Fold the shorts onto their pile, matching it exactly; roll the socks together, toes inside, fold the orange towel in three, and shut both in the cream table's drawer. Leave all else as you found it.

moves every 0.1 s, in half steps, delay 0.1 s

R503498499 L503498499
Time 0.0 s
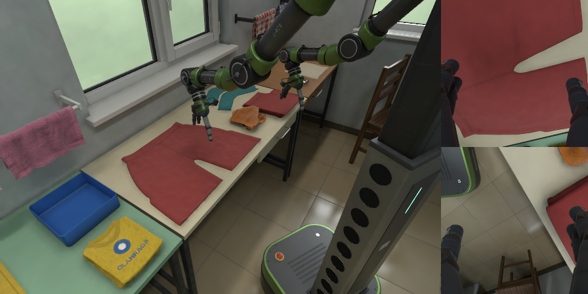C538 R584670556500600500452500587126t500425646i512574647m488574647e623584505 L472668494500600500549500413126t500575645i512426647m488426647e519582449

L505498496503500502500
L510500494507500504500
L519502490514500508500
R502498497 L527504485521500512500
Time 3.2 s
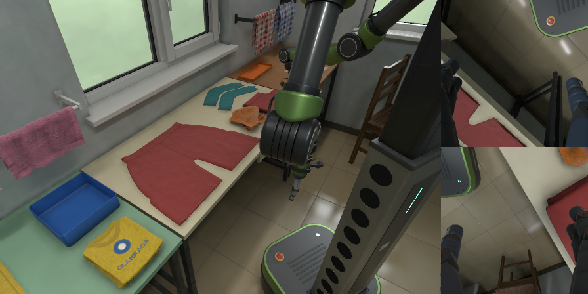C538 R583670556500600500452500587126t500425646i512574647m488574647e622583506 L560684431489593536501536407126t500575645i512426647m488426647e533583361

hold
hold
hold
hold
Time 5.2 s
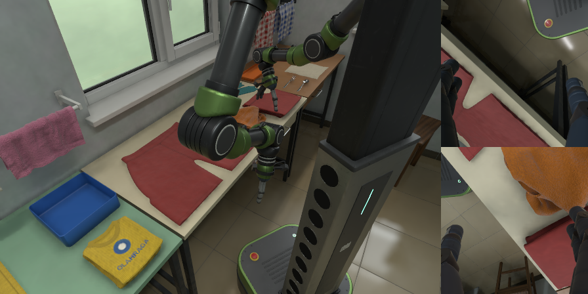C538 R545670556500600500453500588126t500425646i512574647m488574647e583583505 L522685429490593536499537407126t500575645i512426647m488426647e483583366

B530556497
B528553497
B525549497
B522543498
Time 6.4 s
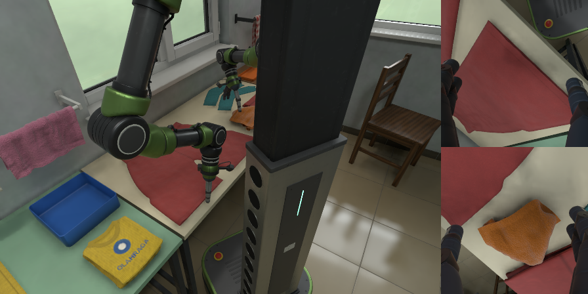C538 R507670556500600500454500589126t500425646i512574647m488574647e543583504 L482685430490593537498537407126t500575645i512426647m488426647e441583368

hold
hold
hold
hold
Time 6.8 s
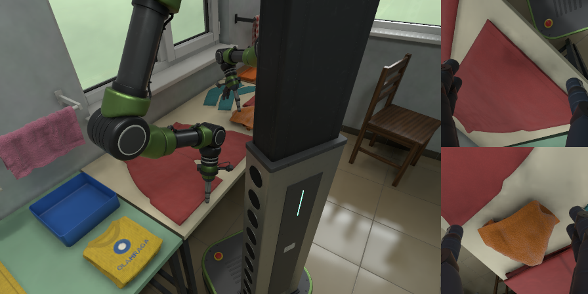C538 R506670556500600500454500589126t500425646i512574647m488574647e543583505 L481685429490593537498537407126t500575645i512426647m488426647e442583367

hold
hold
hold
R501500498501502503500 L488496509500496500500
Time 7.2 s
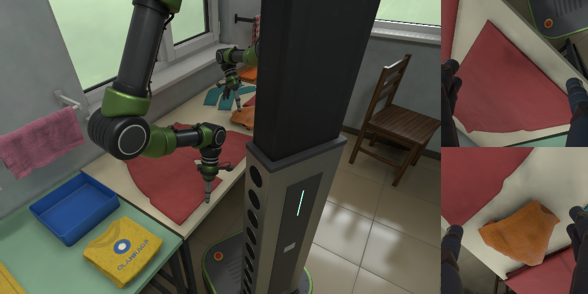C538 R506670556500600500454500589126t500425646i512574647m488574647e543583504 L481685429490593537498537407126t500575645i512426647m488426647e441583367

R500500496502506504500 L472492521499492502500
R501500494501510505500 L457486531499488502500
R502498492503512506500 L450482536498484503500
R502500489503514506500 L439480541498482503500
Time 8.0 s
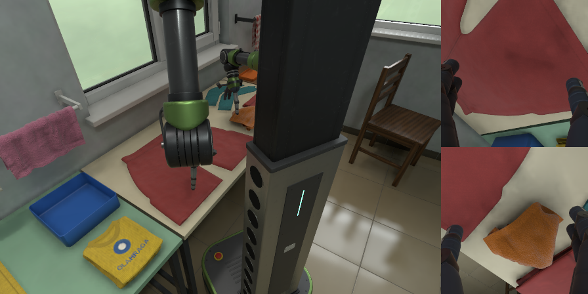C538 R505670552492600504469493595126t500425646i512574647m488574647e549589497 L460679444481593531516534407126t500575645i512426647m488426647e484588365

R496504470505522512500 L413480556496472507500
R496502467505520512500 L418482554496472507500
R495502465505520512500 L422486552497472505500
R495504465505520512500t500501500i500499500m500499500 L427490550499470506500t500498501i500501501m500501501
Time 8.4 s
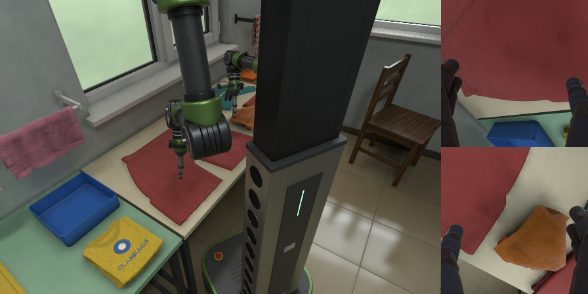C538 R504671548486599508481489598126t500425646i512574647m488574647e553592491 L446676453474593525529533410126t500575645i512426647m488426647e488593376

R496504463504520509500t500505502i500496501m500496501 L431494548502468501500t500495502i500504502m500504502
R495504460500520507500t500504500i500496500m500496500 L434498547504466498500t500496500i500504500m500504500
R495504453499520506500t500506502i500495501m500495501 L436498547508464493500t500494502i500505501m500505501
R495504449499520506500t500498499i500501499m500501499 L438500547509462492500t500503499i500498499m500498499
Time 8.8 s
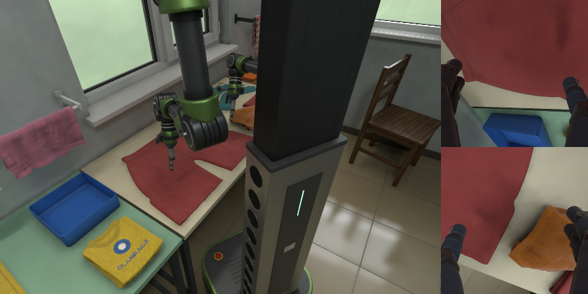C538 R503672540482598512496487599122t500430647i512569647m488569647e559596481 L432675463469593520549534420123t500570647i512430648m488430648e484598394

R494504441499520506500t500501500i500499500m500499500 L443500548511462493500t500499500i500499500m500499500
R495504437499520506500t500508502i500493502m500493502 L444500549511462493500t500492502i500506502m500506502
R495504433496520507500t500503499i500496500m500496500 L447500548512462491500t500498499i500503499m500503499
R495506428496520507500 L448500546512462491500t500499499i500507499m500507499
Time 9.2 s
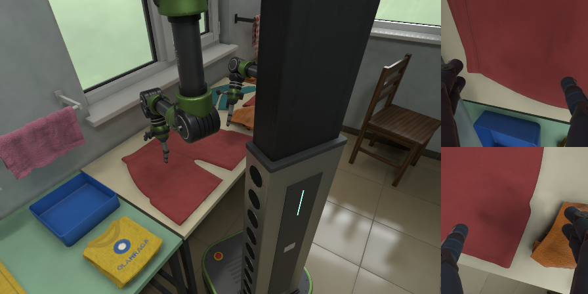C538 R502673531481597514508488599116t500433648i512566648m488566648e563598474 L422676471469593519567535434118t500567648i512432648m488432648e480599403

R493506427497520505500t500499498i500499499m500499499 L452500544512464491500t500501498i500500498m500500498
R493506424499518506500t500502499i500498499m500498499 L456500544512464491500t500498499i500502499m500502499
R489506422499518506500t500504499i500497499m500497499 L459500539512462491500t500497499i500504499m500504499
R490506421496518507500t500504499i500497499m500497499 L461500535512462491500t500496500
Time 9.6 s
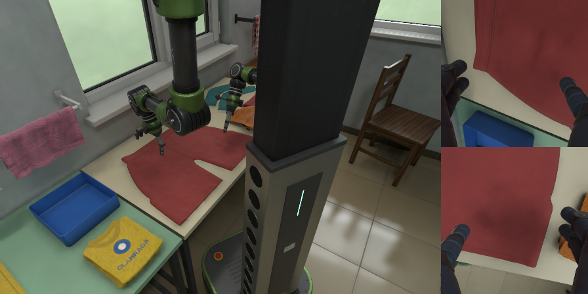C538 R500674518479597514520490597112t500434646i512563647m488563647e569599464 L414676479471594519582535455114t500566646i512435647m488435647e472600412

R488506421496520507500t500505500i500496500m500496500 L464500530512462491500t500496500i500505500m500505500
R487506423497518505500t500506502i500496501m500496501 L469502526512462491500t500496500i500505500m500505500
R482506423497516505500t500502500i500499500m500499500 L472502521511462493500t500496499
R480506422497512505500t500504500i500496500m500496500 L474502517511464493500t500496500i500504500m500504500
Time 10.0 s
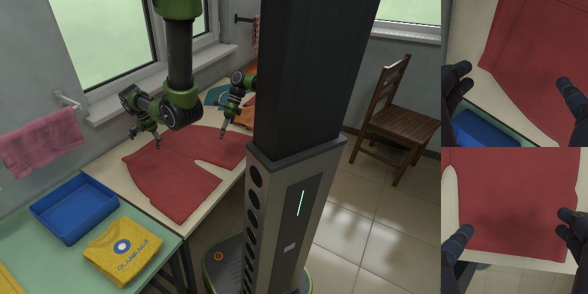C538 R497675502478596515533493594101t500441646i512559647m488559647e579599455 L406677485471594519593532482101t500561646i512443646m488443646e466599419

R479508421498510503500 L474502513511464493500t500496500
R480508419498510503500t500504500i500496500m500496500 L473504510511462493500t500494501i500506501m500506501
R476508417498510503500t500503500i500498500m500498500 L474504508511462493500t500499500i500501500m500501500
R475508414498510503500t500510501i500493501m500493501 L475506507511462493500t500498500i500501500m500501500
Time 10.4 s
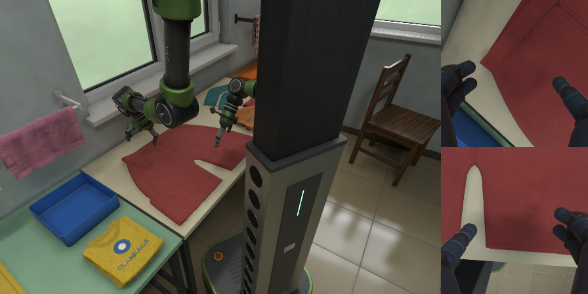C538 R492677487477596516540494592094t500444646i512555647m488555647e584599454 L401678488472594518596528506092t500556646i512447647m488447647e462598421

R472508412498510503500t500503500i500496500m500496500 L476506505513462494500t500494500i500505500m500505500
R471508410498510503500t500506500i500495500m500495500 L475506504513462494500t500496500i500504500m500504500
R468510410497510505500t500499499i500501499m500501499 L477506503513462494500t500499500i500501500m500501500
R467510409497510505500t500502500i500499500m500499500 L479508500511462493500t500493500i500506500m500506500
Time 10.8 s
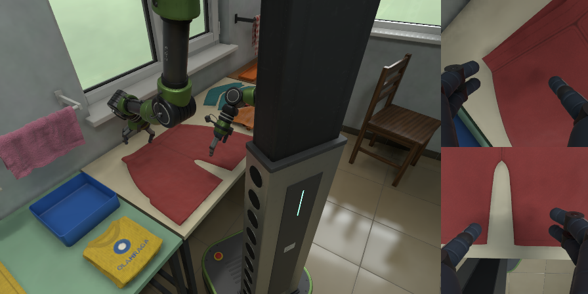C538 R487678473477596517545495589083t500450646i512550647m488550647e587598456 L397679489472594519593523528085t500552646i512450647m488450647e461598421

R463510412495510504500t500507500i500494500m500494500 L482508499511462493500t500497500i500502500m500502500
R461510411496508502500t500502500i500496500m500496500 L485510498511462493500t500494500i500505500m500505500
R460512413496508502500t500505500i500496500m500496500 L488510497513464494500t500500499i500501500m500501500
R457512411498508503500t500498500i500500499m500500499 L490510497513466494500
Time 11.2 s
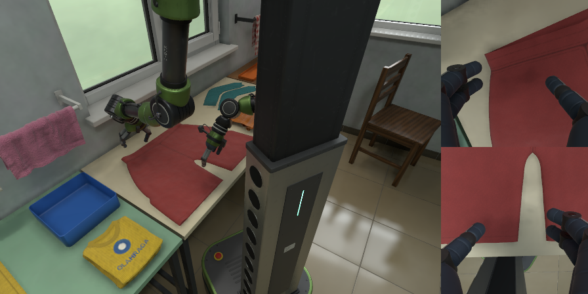C538 R480680458477596517550497586076t500454646i512547647m488547647e585599459 L394681489472594518585515551078t500548646i512453647m488453647e460598421

R456512412 L490510497512470495500t500501500
R454512411499504502500i500501500m500501500 L493512496509474496500
R452514410 L493514496508476498500
R451516409497502501500 L495516497508476498500
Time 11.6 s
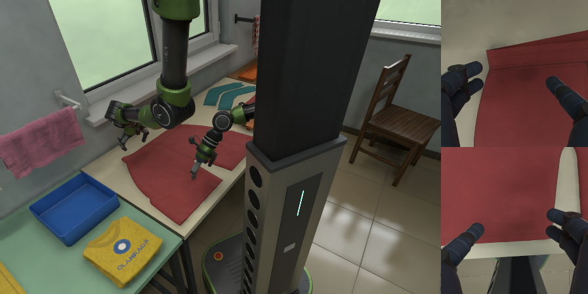C538 R472683442476596517554498584078t500453646i512547646m488547646e576600461 L392683488472594519574509567078t500548646i512453647m488453647e461598420

R447518407 L495518497510476499500
R448518410497502501500 L495518497510478499500
R450516414499502502500 L496516495508478498500
R456514424 L499516495506480497500
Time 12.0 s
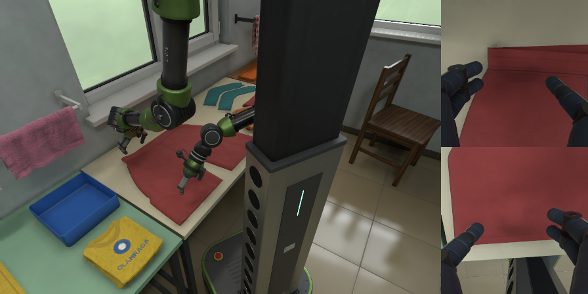C538 R461687423476596517555499583078t500452646i512548647m488548647e558598455 L390687488470593520562503578078t500548646i512453647m488453647e461598419

R466512439 L500512496505484499500
R477508457 L501508498504490500500
R488504477
R496500491 L503500499
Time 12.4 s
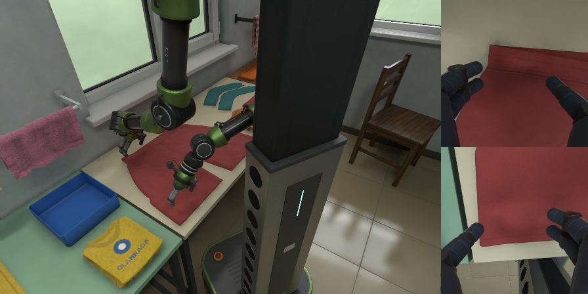C538 R455689414476596517555499583078t500452646i512548647m488548647e549596450 L390689487469593520556500583078t500548646i512453647m488453647e461598418

hold
hold
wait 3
R504498500
hold
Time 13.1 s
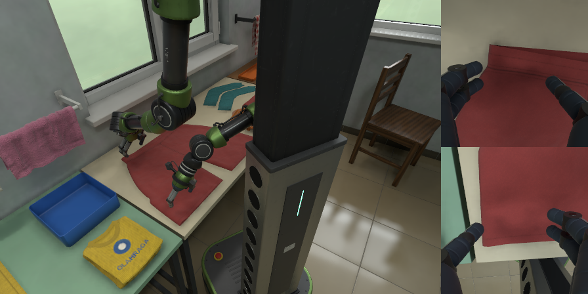C538 R455689414476596517555499583078t500452646i512548647m488548647e549596450 L390689487469593521556500583078t500548646i512453647m488453647e461598418

hold
hold
hold
R501506498e498506499 L503506499e499506502
R501522498e498522499 L503520499e499522502
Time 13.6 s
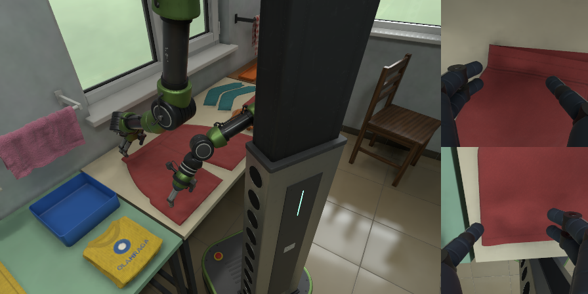C538 R455689414476596517555499583078t500452646i512548647m488548647e549596450 L390689487469593521556500583078t500548646i512453647m488453647e461598418

R503538499e500538500 L503536499e499538502
R503548499e500548500 L502546501e499548502
R503544499e502548501 L502544501e500548500
R503532499e502536501 L503530499e500536500
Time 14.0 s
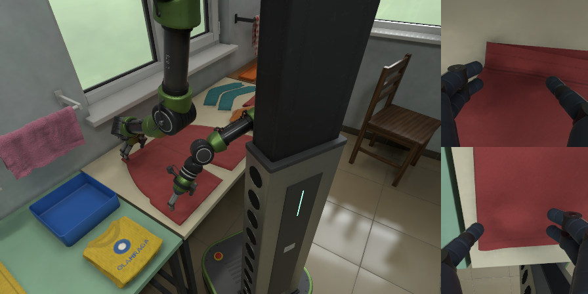C538 R455695414476596517555499583078t500452646i512548647m488548647e549601450 L390695487469593521556500583078t500548646i512453647m488453647e461604419

hold
hold
hold
R501498498500502500500
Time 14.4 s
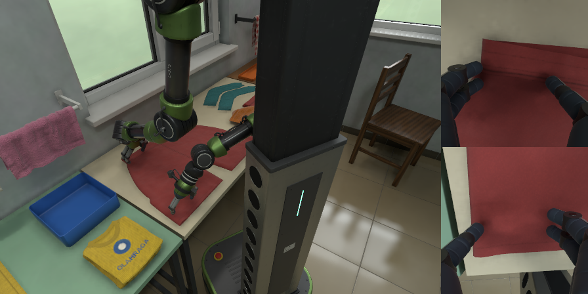C538 R455699414476596517555499583078t500452646i512548647m488548647e549606450 L390699487469593521556500583078t500548646i512453647m488453647e462608418

hold
hold
R504500498t500502500i500498500m500498500 L500500500t500499500
R503502495t500505500i500496500m500496500 L500500500499500497500t500500499
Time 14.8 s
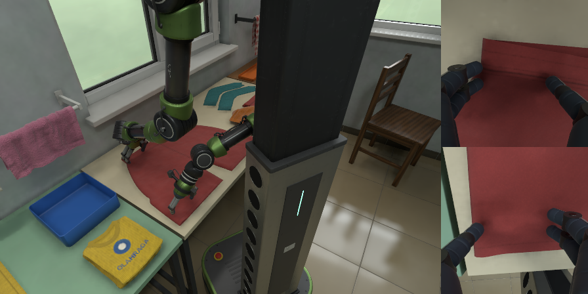C538 R455699414476596517556499583078t500452646i512548647m488548647e549606450 L390699487469593521556500583078t500548646i512453647m488453647e461608418

R501502494499500497500t500502500i500498500m500498500 L497500501496500495500t500496500i500503500m500503500
R499502490499500495500t500507499i500494500m500494500 L497500501494498494500t500497500
R499504490499500495500t500502500i500498500m500498500 L495500501491498495500t500495500i500504500m500504500
R499504490500500496500t500506500i500495500m500495500 L497502501491500495500t500489499i500508499m500508499
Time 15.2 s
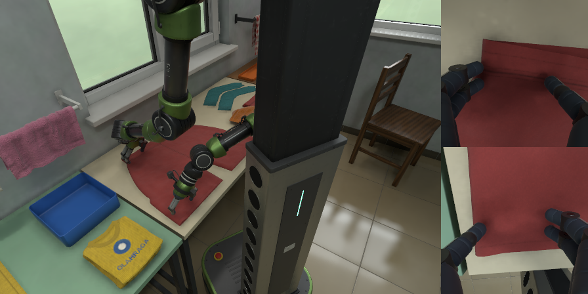C538 R455699413478596516556499583071t500456646i512545647m488545647e548605449 L389699488471594519556501583074t500546645i512455647m488455647e460608420

R499506490500500496500t500499500i500499500m500499500 L497502501492500493500t500497500i500502500m500502500
R499506490500500493500t500501500 L498504499492500493500t500492500i500507500m500507500
R501506494t500499500i500499500m500499500 L500504500492500493500t500502500i500500501m500500501
R500506496499500495500 L500504500491500495500t500502500
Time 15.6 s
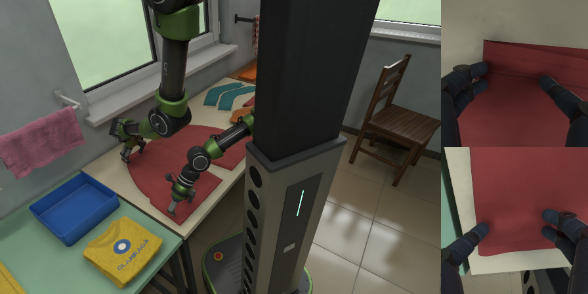C538 R454701411482597516556497583065t500459646i512541647m488541647e543604447 L388701488475596513555503583060t500538645i512461647m488461647e456607423

R503508499 L500506500493500496500i500498500m500498500
R503508499i500499500m500499500 L503508499
R503508499 L503508499
R501508498 L502506501
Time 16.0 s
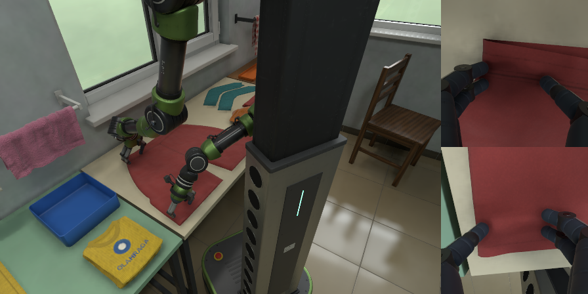C538 R454702411484597516556496583065t500459646i512541647m488541647e542603447 L388702487478597509555505583064t500541645i512460647m488460647e454606424

R501506498 L502506501
R503504499 L503504499
R503502499
hold
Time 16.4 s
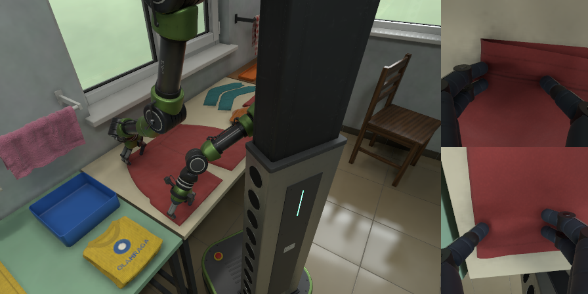C538 R454703411483597516556496583065t500459646i512540647m488541647e541603446 L388703488478597510555505583064t500541645i512460647m488460647e453606425

hold
Rm500499500
Lm500501500
R503502499 L503502499t500501501
R503504499 L503504499
R503506499m500498500 L503506499
R502508501 L501508498
hold
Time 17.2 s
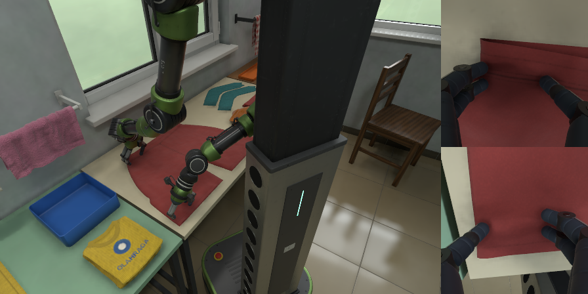C538 R454703411483597516556496583064t500459645i512540647m488541646e540603446 L388703488478597510555504583064t500540646i512460647m488460647e452605425

Lt500502500
hold
Rt500499500m500496500 Lt500502500
hold
Rt500501500i500497500m500495500 L503508499t500501500
R505506503t500505500i500496500 L503508502t500494500i500504500m500504500
R507506504t500513499i500491499m500491500 L505506503t500488498i500509499m500509499
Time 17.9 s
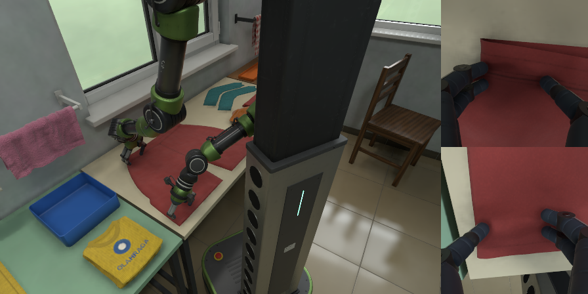C538 R454703411483597516556496583063t500460645i512539647m488541646e540603446 L388703488478597510555504583063t500540645i512460647m488460646e452605425

R508506507501500498500t500522495i500485497m500483498 L505506503t500479496i500517498m500517498
R508506507t500527492i500479495m500476496 L505506503t500472493i500522496m500523496
R506506506t500520494i500483497 L507504504499500502500m500520496
R507504504502502501500t500510498i500490499m500486498 L506504506499500502500t500488497m500514498
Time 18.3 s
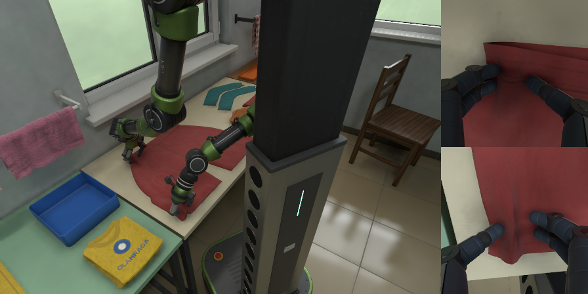C538 R455704412484597516555495583019t500486639i512520643m488524644e541603446 L389704489477597509555505583018t500514640i512480644m488478643e452606425

R507502504t500498502i500500501m500496500 L506502506t500501501i500501500m500503500
R510502503t500488506i500507503m500503503 L506500506t500512505i500493502m500495503
R508502502500500500500t500483506i500511503m500508503 L506500506499500502500t500517506i500489504m500490504
R509502505501500498500t500488505i500507503m500507504 L506500506t500513505i500492503m500492504
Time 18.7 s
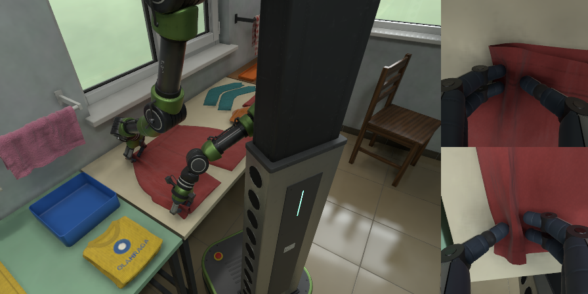C538 R455704413484597517556495583022t500482642i512521645m488520644e541603447 L389704489477597509555506583021t500518642i512480644m488480643e453605426

R509504505t500492502m500507503 L506502506t500511504m500493503
R508506507501500498500t500497501m500504502 L506506506t500506502i500499500
R508506507t500503499i500497499m500499500 L506506506497500501500t500499500i500504499m500503499
R509506508501500498500t500509498i500493498m500494499 L506506506t500492498i500508498m500508498
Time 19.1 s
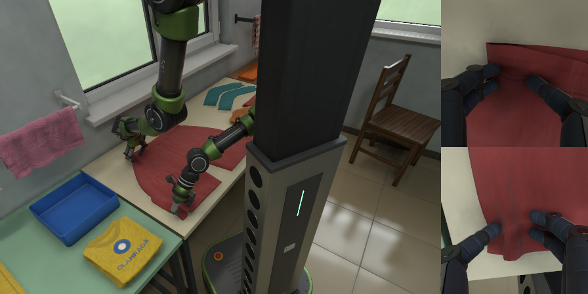C538 R456703413484597518556494583034t500475645i512526647m488525646e542603447 L390703490476597508555506583033t500524644i512474646m488473647e453605426

R509506508504500498500t500516495i500487496m500489497 L508506507t500485495i500514496m500515496
R509506508t500522491i500482494m500483495 L507506504496500502500t500478491i500519494m500520494
R509504505t500520491i500483494m500483494 L507504504t500481491i500517494m500519494
R507502504501500498500t500514494i500487496m500486496 L506500506t500487495i500513496m500515496
